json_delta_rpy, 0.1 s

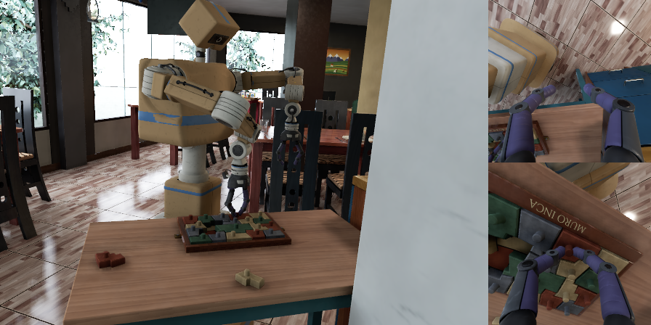R 273 -138 763, 0 -1 -100, 43 90 -1, 9, tips 0 -14 146, 0 11 146. L 331 271 879, 1 1 -100, 82 57 1, 45, tips 0 31 146, 0 -30 146. Base. Camera 797 -1315 1261, -38 89 -23, 91 41 5

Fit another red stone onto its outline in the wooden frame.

{"right": {"position": {"x": 0.3, "y": -0.2, "z": 4.7}, "grip": 0.10, "thumb": {"thumb_x": 0.0, "thumb_y": -2.8, "thumb_z": 0.1}, "index": {"index_x": 0.0, "index_y": 2.9, "index_z": 0.2}}}
